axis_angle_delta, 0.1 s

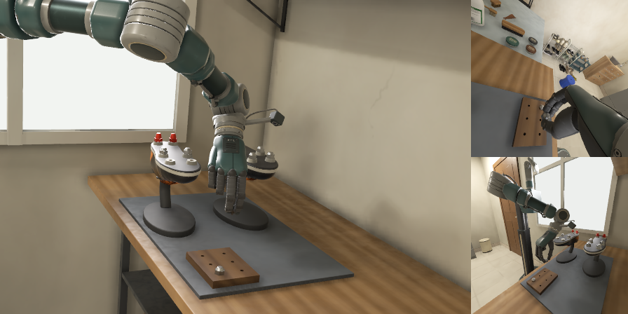R 419 -484 145, 1 0 -100, -64 -77 -1, 12, tips 15 33 124, 24 61 125, 6 58 125, -10 41 57, -21 41 52. Base. Camera -385 -1273 533, 69 68 -25, 72 -69 10

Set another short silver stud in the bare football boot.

position: 0.5 2.6 2.8; rotation: 0.00 0.00 1.00 23.5; gripper: 0.0; thumb: 0.0 0.8 -0.2; index: -0.1 -0.5 -0.2; middle: 0.0 -0.3 -0.1; ring: 0.0 0.0 -0.1; little: 0.0 0.0 -0.1
base: 0.0 0.0 0.0
